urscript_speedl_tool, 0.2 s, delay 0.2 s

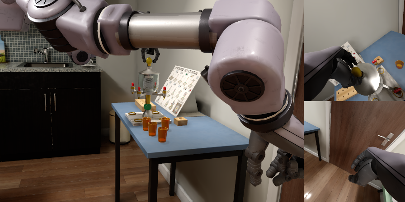R 187 204 407, -5 96 26, 94 -4 33, 19, tips 14 30 125, 22 64 125, 5 63 125, -11 40 66, -27 38 60. L -9 107 1510, 0 100 -1, -95 0 -30, 39, tips 16 -20 125, 23 -74 126, 5 -74 126, -11 -40 66, -27 -38 59. Base. Camera 440, 1 21 98, 100 -3 0

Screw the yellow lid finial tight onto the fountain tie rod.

speedl(in_tool([0.000, 0.000, 0.000, 0.00, 0.00, 0.00]), a=5) # right
rq_move(205) # right
set_thumb([0.000, 0.000, 0.000]) # right
set_index([0.000, 0.000, 0.000]) # right
set_middle([0.000, 0.000, 0.000]) # right
set_ring([0.000, 0.000, 0.000]) # right
set_little([0.000, 0.000, 0.000]) # right
speedl(in_tool([0.001, -0.002, -0.001, 0.01, 0.02, -2.03]), a=5) # left
rq_move(153) # left
set_thumb([0.000, 0.000, 0.000]) # left
set_index([0.000, 0.000, 0.000]) # left
set_middle([0.000, 0.000, 0.000]) # left
set_ring([0.000, 0.000, 0.000]) # left
set_little([0.000, 0.000, 0.000]) # left
set_base([0.000, 0.000, 0.00])
